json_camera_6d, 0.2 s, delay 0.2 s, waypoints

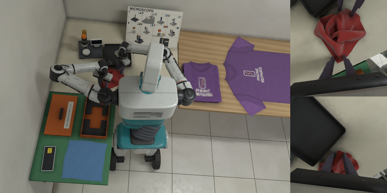R -191 -198 2094, -20 53 83, 62 72 -31, 36. L -303 -78 2018, -11 47 88, 93 37 -9, 36. Base. Camera 1789, 10 -47 -88
{"right": {"position": [-0.191, -0.198, 2.094], "rotation": [0.761, -0.449, 0.469, 0.618, 0.721, -0.313], "gripper": 0.036}, "left": {"position": [-0.303, -0.078, 2.018], "rotation": [0.364, -0.801, 0.475, 0.925, 0.370, -0.086], "gripper": 0.036}, "base": [0.000, 0.000, 0.000]}

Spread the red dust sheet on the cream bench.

{"right": {"position": [-0.192, -0.192, 2.105], "rotation": [0.762, -0.447, 0.469, 0.617, 0.722, -0.313], "gripper": 0.036}, "left": {"position": [-0.306, -0.072, 2.028], "rotation": [0.353, -0.807, 0.472, 0.929, 0.361, -0.079], "gripper": 0.036}, "base": [0.000, 0.000, 0.000]}
